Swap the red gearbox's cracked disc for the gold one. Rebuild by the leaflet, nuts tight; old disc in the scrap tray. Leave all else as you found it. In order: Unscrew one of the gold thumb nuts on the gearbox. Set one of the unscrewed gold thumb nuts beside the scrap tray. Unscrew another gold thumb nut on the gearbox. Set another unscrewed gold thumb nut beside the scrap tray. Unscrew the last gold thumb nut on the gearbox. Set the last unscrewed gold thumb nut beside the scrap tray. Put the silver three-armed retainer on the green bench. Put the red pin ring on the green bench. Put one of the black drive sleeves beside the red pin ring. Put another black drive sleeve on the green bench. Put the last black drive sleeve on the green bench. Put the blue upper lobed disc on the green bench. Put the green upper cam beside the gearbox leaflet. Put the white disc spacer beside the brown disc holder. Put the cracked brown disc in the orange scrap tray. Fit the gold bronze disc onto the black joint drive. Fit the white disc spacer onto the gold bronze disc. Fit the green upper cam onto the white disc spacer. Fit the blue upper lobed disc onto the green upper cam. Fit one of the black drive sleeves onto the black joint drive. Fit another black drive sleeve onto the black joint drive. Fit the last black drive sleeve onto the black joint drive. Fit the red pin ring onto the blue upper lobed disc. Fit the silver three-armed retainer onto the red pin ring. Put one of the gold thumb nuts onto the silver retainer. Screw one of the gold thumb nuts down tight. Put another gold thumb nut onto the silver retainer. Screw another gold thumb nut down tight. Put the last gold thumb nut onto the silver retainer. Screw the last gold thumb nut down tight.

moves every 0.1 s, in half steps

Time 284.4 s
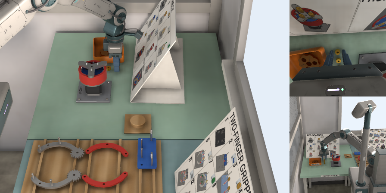C540 R475777621500600500500500400028e424667569

hold
hold
R500500500501498502482
hold
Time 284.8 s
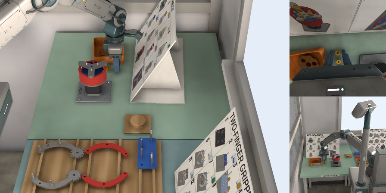C540 R475777621500600500500500400017e425667569

R499500498500500500500
hold
hold
hold
